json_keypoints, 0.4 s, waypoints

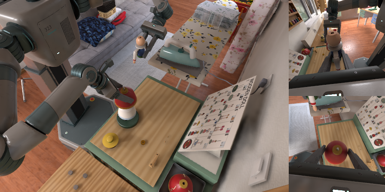R 517 -97 1015, 31 48 -82, 84 -54 0, 96. L 510 106 1104, -15 -85 -50, -98 17 0, 38. Base. Camera 802 -530 1664, -24 56 -80, 92 40 1
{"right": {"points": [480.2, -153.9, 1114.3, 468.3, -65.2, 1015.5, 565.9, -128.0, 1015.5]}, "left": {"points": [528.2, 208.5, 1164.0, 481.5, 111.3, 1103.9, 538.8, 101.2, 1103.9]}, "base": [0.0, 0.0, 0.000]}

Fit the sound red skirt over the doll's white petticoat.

{"right": {"points": [480.4, -153.8, 1038.4, 470.7, -66.2, 939.8, 564.2, -126.6, 939.7]}, "left": {"points": [528.4, 208.4, 1164.0, 486.3, 110.3, 1104.0, 534.4, 101.8, 1104.0]}, "base": [0.0, 0.1, 0.000]}
